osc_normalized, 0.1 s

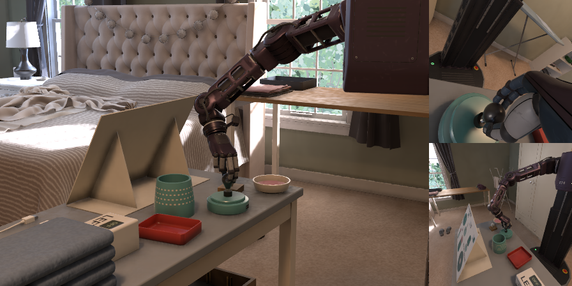R 446 -223 90, -1 0 -100, -68 73 0, 29, tips 14 17 104, 20 59 106, 4 58 105, -8 36 47, -18 35 43. Base. Camera -31 1165 516, 34 -91 -22, -94 -35 -1

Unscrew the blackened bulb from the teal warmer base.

[0.000, 0.000, 0.000, 0.000, 0.000, 0.000, -0.04, -0.001, -0.018, -0.001, -0.001, 0.036, -0.001, 0.004, 0.034, -0.001, 0.001, -0.001, 0.013, -0.002, -0.006, 0.013, 0.000, 0.000, 0.000]
